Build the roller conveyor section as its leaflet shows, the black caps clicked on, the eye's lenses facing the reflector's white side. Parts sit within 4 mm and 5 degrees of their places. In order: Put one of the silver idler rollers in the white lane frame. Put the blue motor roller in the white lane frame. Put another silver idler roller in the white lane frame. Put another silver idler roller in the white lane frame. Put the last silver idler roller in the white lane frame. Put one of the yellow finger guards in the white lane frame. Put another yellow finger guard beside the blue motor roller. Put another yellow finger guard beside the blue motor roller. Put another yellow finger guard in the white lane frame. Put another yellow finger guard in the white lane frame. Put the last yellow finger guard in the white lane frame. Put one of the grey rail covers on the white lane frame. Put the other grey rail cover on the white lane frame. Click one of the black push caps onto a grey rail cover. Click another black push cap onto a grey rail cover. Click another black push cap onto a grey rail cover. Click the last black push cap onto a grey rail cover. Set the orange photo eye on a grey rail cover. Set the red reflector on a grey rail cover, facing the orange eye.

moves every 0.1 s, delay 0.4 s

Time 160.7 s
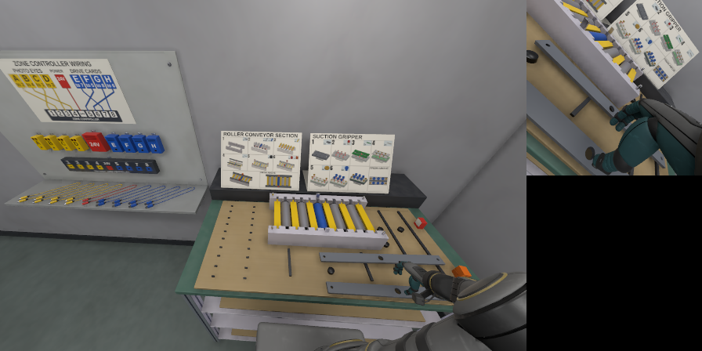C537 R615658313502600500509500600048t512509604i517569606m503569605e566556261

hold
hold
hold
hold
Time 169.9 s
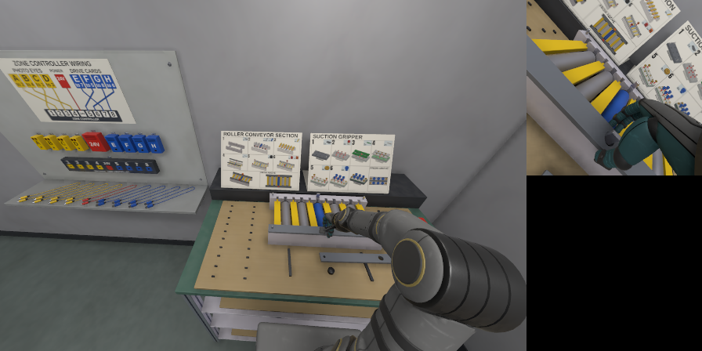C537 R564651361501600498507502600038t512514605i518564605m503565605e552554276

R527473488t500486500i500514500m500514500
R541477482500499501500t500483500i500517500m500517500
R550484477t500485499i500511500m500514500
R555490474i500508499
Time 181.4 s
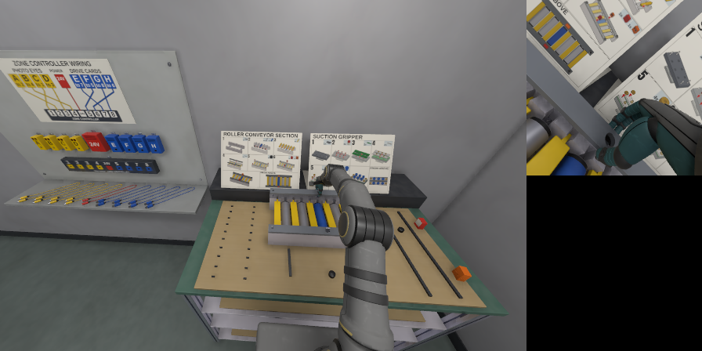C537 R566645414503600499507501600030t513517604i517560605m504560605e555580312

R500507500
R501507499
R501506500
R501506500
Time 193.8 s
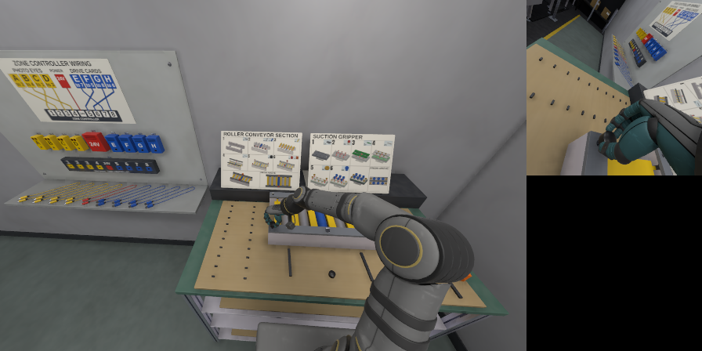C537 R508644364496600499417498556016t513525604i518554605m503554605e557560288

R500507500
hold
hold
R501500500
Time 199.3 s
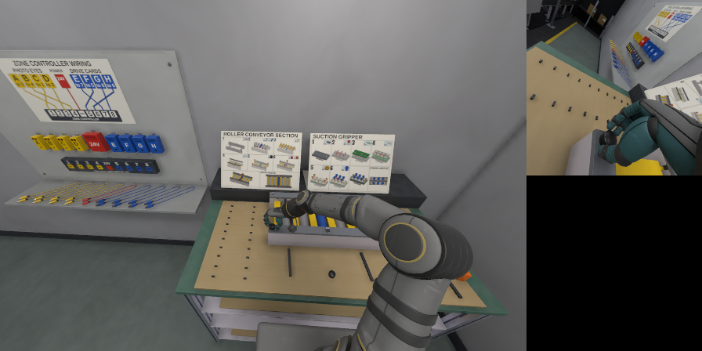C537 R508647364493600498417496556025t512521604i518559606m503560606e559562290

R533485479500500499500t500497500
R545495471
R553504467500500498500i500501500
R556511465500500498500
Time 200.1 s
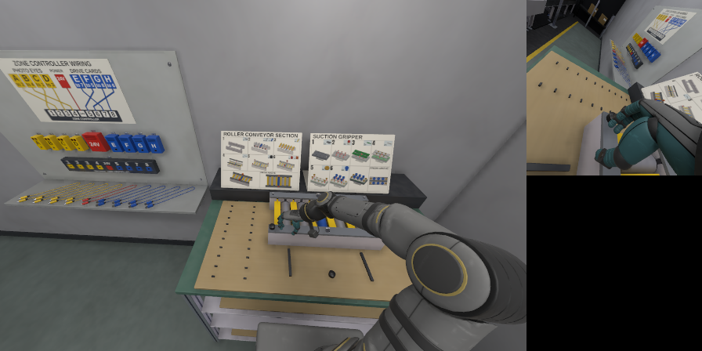C537 R524642353495600499417496556036t513515604i518564606m504564606e559556277

R553523467500500498500
R547522470500500498500
R540521474
R529519481500500498500
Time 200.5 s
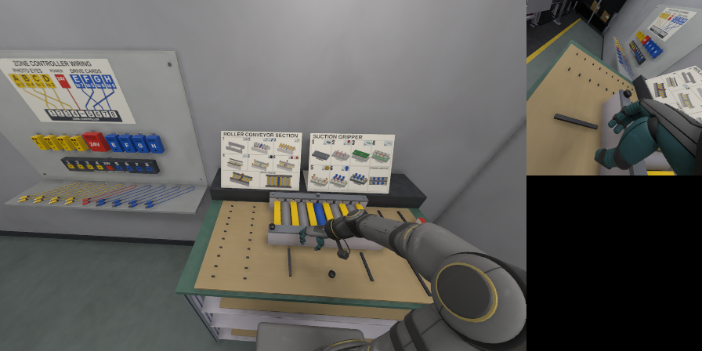C537 R546649339497600500417498556036t513515604i518564606m504564606e561554266

R521516487
R511510494
R505505497
R501501500
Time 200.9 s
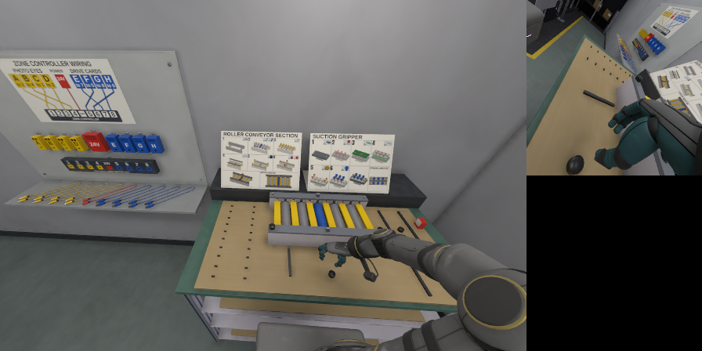C537 R561656328498600500417499555036t513515604i518564606m504564606e569557261

hold
hold
hold
R500501501
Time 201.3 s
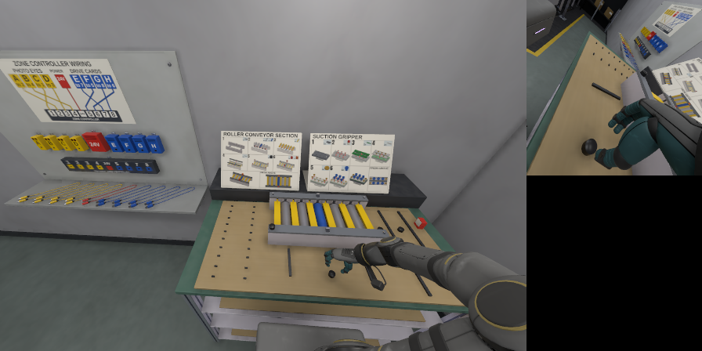C537 R564659326499600500417499555036t513515604i518564606m504564606e571558260

R500508501
R500516501
R500524501499499500500
R500528501t500503500i500497500m500497500
R500525500t500506499i500496499m500497499
R500520500t500502500i500497500
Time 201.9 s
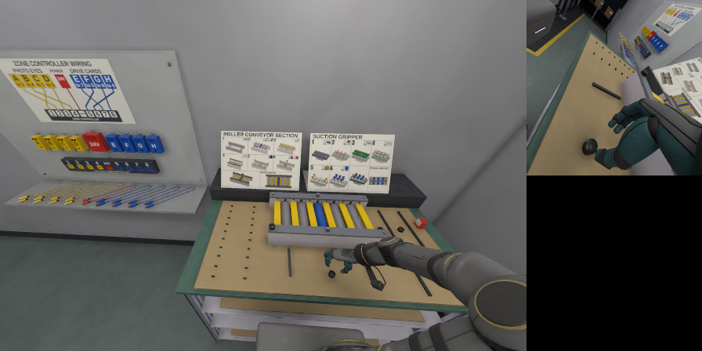C537 R563660328500600500417500556036t513515604i518564606m504564606e571559263

R500511500t500506499i500495499m500497499
Rt500499500i499500500m500499500
Ri500501500
Rt500500501i500498500m500498500
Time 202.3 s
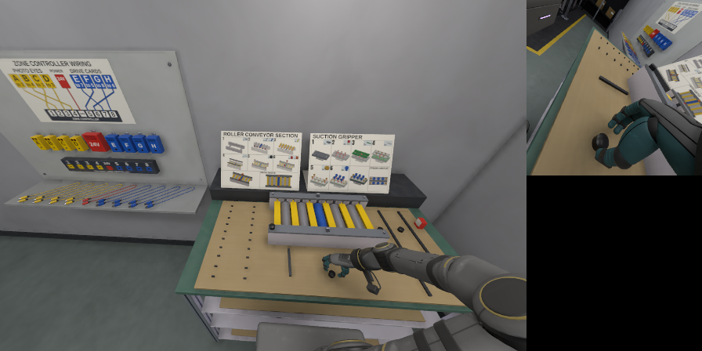C537 R564669326499600499416500554032t513517604i518562605m504562606e579563263

Rt500503500i500496500m500496500
Rt500504500m500495500
Rt500505500i500496500m500496500
Ri500496500m500496500
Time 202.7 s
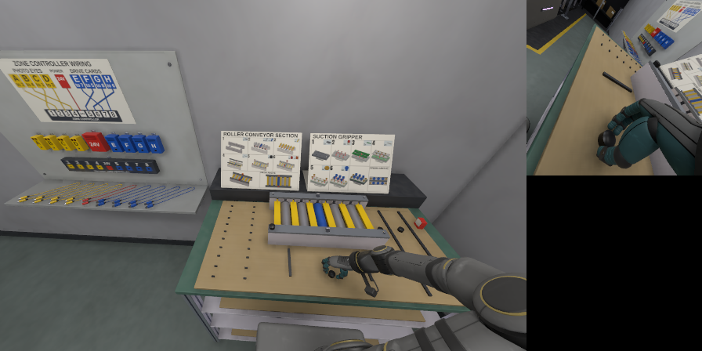C537 R564672326500600499416500554028t513519604i518560605m504560605e581565264

Rt500499500i500496500m500495500
Rt500503499i500498499m500499499
Rt501511497i500495498m500498499
Rt502520494i499491497m500497498
Rt502520494i499490497m500495498
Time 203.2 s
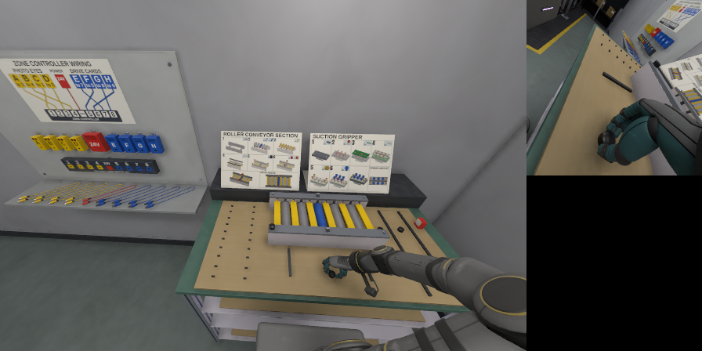C537 R564671326500600499416500554020t513523605i518555605m504555605e581565264

Ri499488497m500494498
Ri500487496m500493497
hold
hold
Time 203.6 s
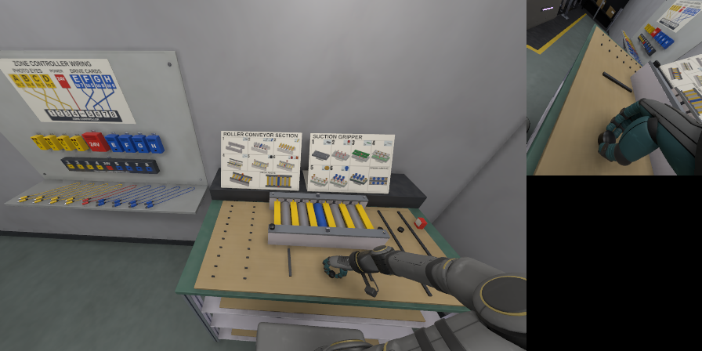C537 R564671326500600499416500554017t513525604i517555605m504555605e581565264

R500492501t501515495i499490496m501494498
R500483502i499491497
R497470505500502500500i499490497
R494463510500503500500t501516495
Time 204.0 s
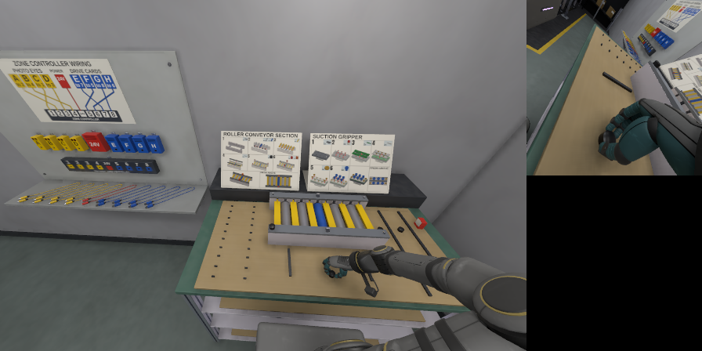C537 R564671326500600499416500554016t513525604i519554605m503554605e581565264

R488457520500506500500
R482456531500508500500t501518494i499489496
R475459542500510500500m500493498
R470465548500512500500
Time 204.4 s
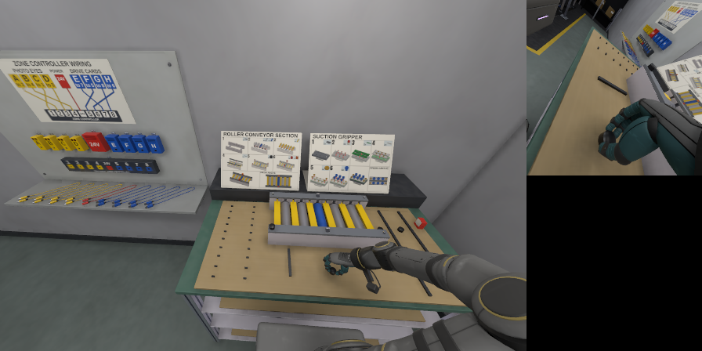C537 R564665327500600499417500555017t513525604i518554605m504554605e578562263

R468471553501513501500t502518494
R467476555501514501500
R466481557501515501500
R465485558500515500500
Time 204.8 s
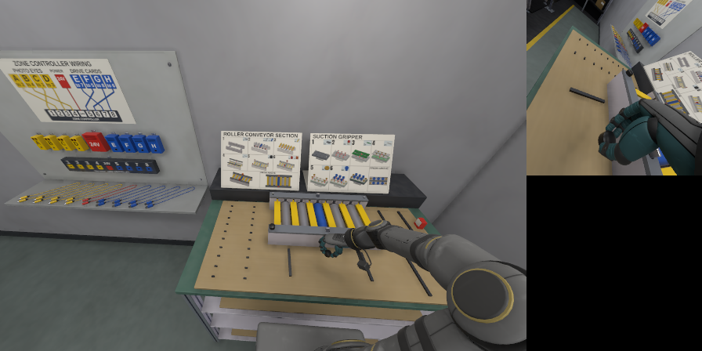C537 R556650339500600499423501564017t512525604i519553605m504555605e564555265

R465488558500516500500
R465491559501515500500
R465493559501516500500
R465496560501515500500
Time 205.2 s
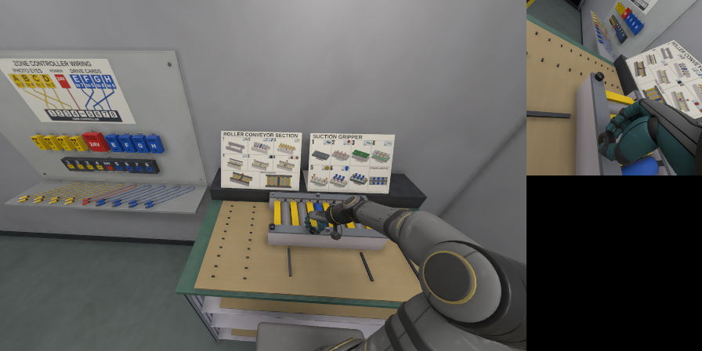C537 R545642358500600499435501576017t513525604i519553605m504554605e560555272

R465498560501516500500
R465501559501516500500
R465503558501516499500
R466505556501515499500
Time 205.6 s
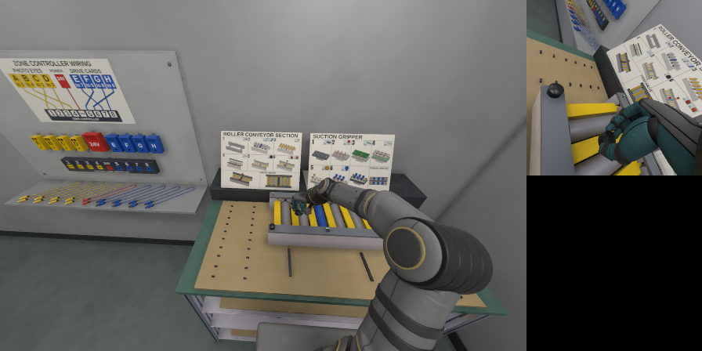C537 R533638378499600499450501587017t513525604i519553605m504554605e557559285

R470508551501513499500
R475511544501511499500
R482513533501509499500
R487514523502506499500
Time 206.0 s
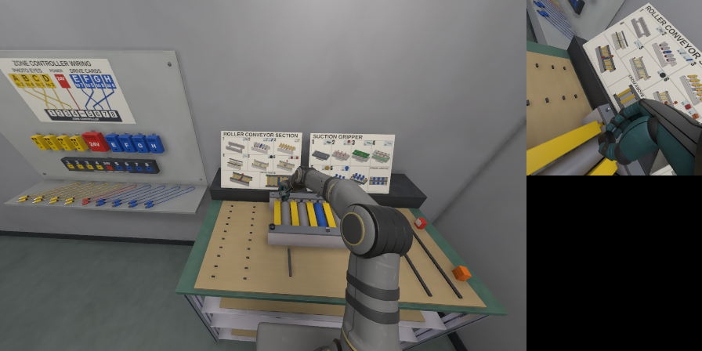C537 R519638401499600498469501595017t513525604i519553605m504554605e544569304

R494511512
R498506505501501500500
hold
hold
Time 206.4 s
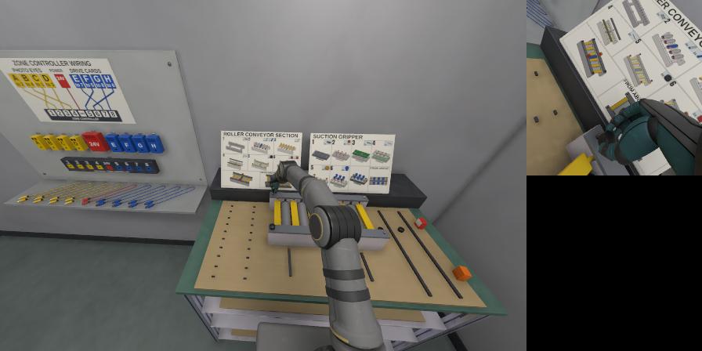C537 R512642413499600498476501597017t513525604i519553605m504554605e539579313

hold
R501500500501500499500
R501500500501500498500
R500502500
R501504499500500498500
R501506499
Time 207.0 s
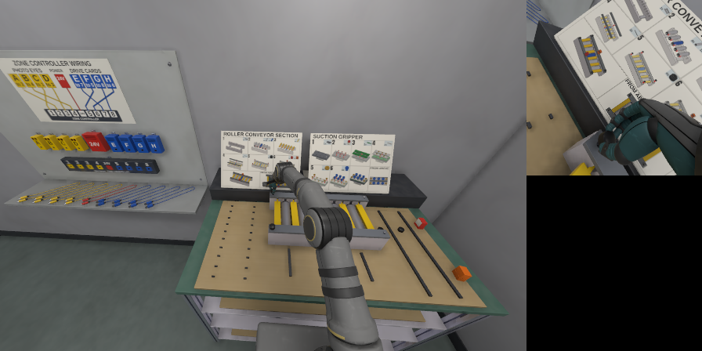C537 R510644416499600499478500597017t513525604i519553605m504554605e536583316

R501506499
R501506500
R501505500
hold
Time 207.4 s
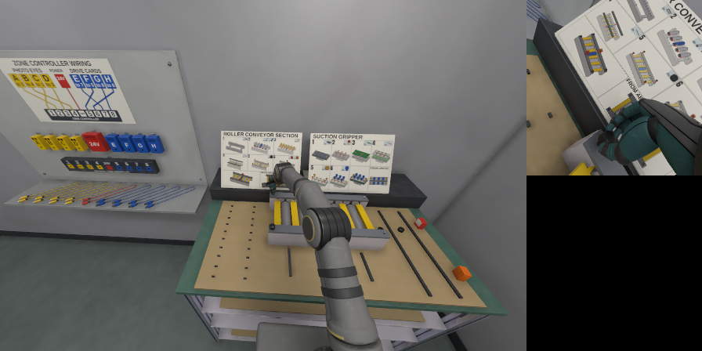C537 R510645416501600500478500597017t513525604i519553605m504554605e536583316

hold
hold
R501501500
R501503500
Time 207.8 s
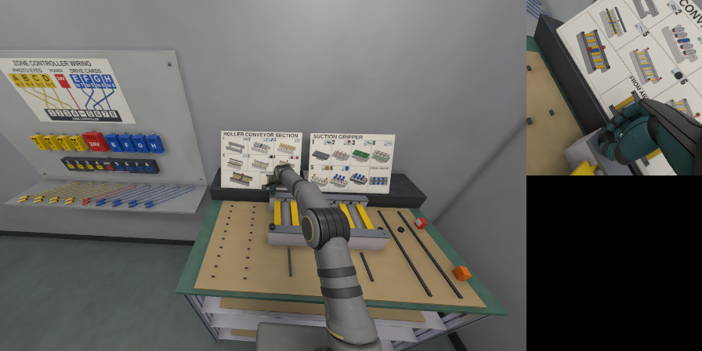C537 R510647416502600500478500597017t513525604i519553605m504554605e535584316

R501506500
R501508500t503518494i498489496m500493497
R501509500
R501509500
hold
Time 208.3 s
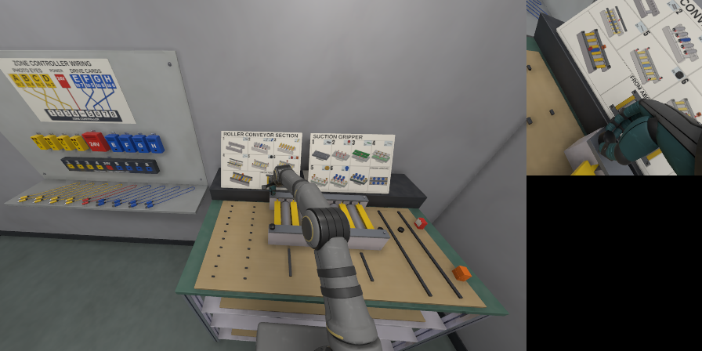C537 R511647415502600500481500598016t513525604i519553605m504554605e533583315

hold
R501502500
R501497500500500500500
hold
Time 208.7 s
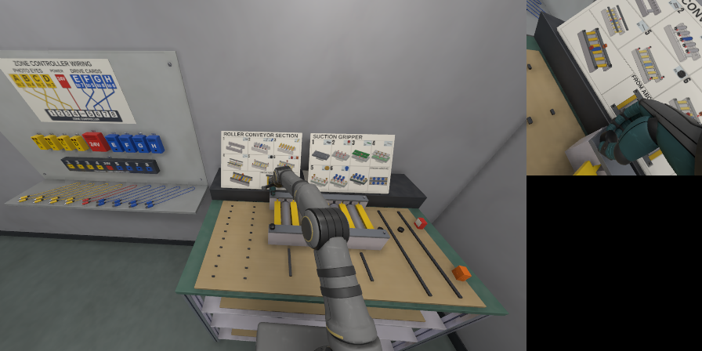C537 R511648415502600501481499598015t514525604i517552604m503553604e533584315

R501497500
Rt500512497i500494499m501496499
Rt499513496m501495498
Rt500515495i500492498
Rt500512496i500493498m500495498
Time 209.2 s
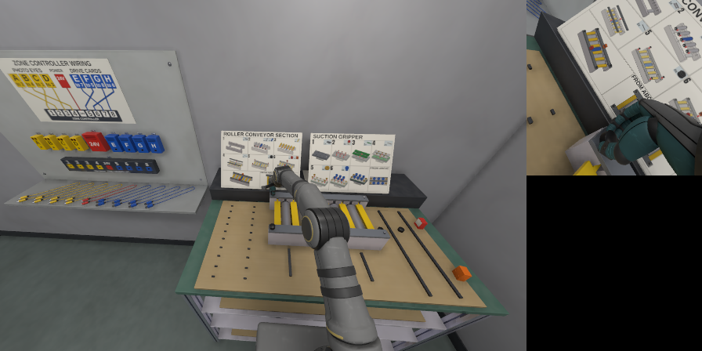C537 R510649416502600501477500597015t514525604i517553604m503553605e535584316

Rt500504499i500498499m500498499
Rt500499500i500501500m500501500
Rt500499500i499502500m500502500
Rt500499500i499502500m500502500
Rt500498500i500502500m500502500
Ri500502500m500502500
hold
R501499500t500498500i500502500m500502500
R501493500t500497500i500503500m500504500
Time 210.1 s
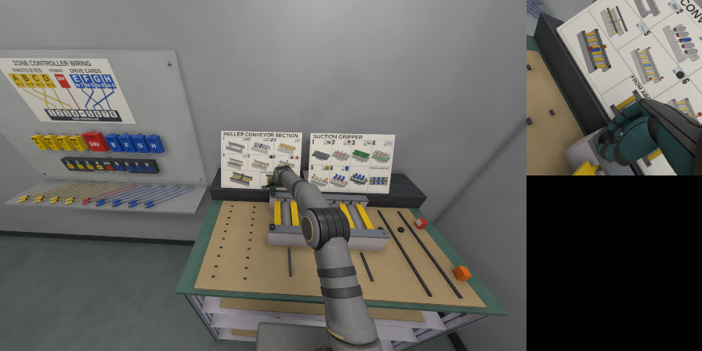C537 R510648416502600501478499597022t514521605i517556605m503556605e535584316

R501486500i500503500
R501477500t499498500
R500474499i501502500
R500480499
hold
R501497500
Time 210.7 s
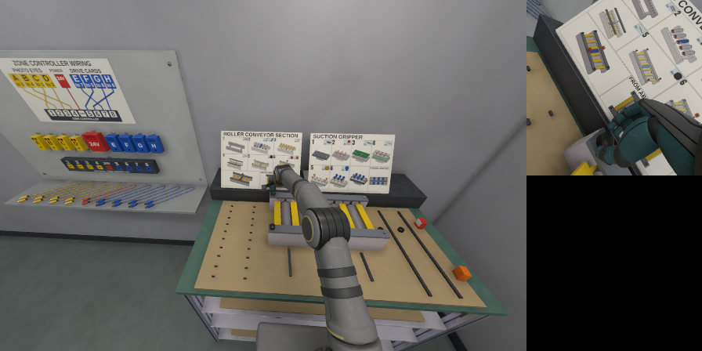C537 R510646416502600501477499597028t513519604i517559605m503560605e535583315

hold
hold
B500499500
B500493500
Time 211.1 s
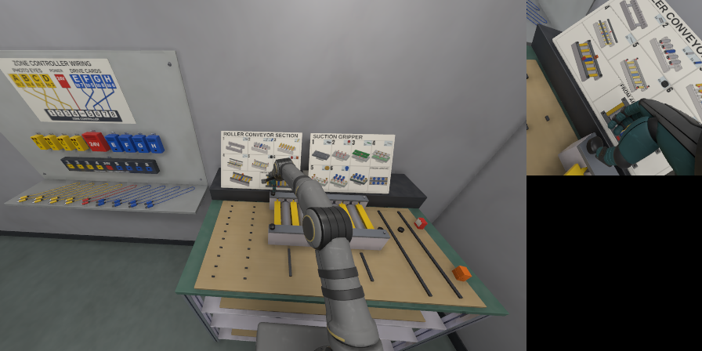C537 R511639415502600501481499598030t513518604i518561605m503561605e533581313

B500482500
B500468500
B500455500
B500444501
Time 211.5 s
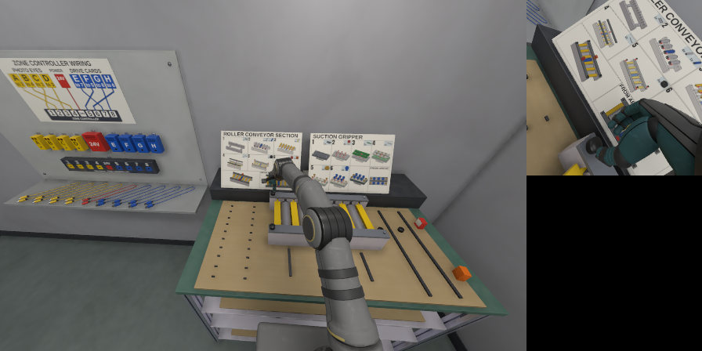C537 R510639416502600501477500597031t513518604i518561605m503561605e536582315

B500437501
B500432501
B501432500
B501434501
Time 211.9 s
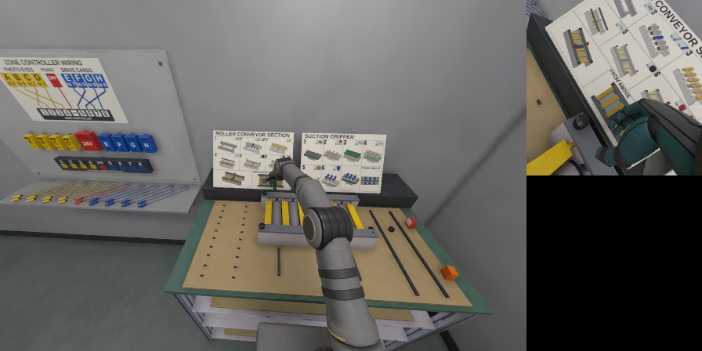C537 R519639413502600501479500598031t513518604i518561605m503561605e542582312

R500500500 B500440501
B500447501
B500458500
B500472500
